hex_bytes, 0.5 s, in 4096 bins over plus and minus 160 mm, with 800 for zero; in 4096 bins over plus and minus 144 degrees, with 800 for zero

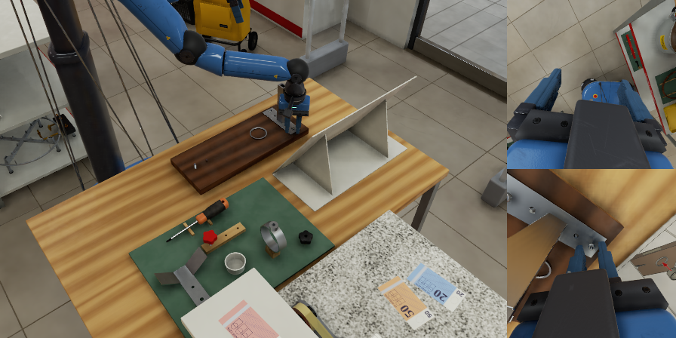R 120 1026 1176, 0 100 1, 99 0 -12, 24. L -63 890 1702, 25 97 3, 2 3 -100, 94. Base. Camera 1073, -1 72 69, 100 1 0

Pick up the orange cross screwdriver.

6106D66507FC7F68D3681800800800800800800000800800800
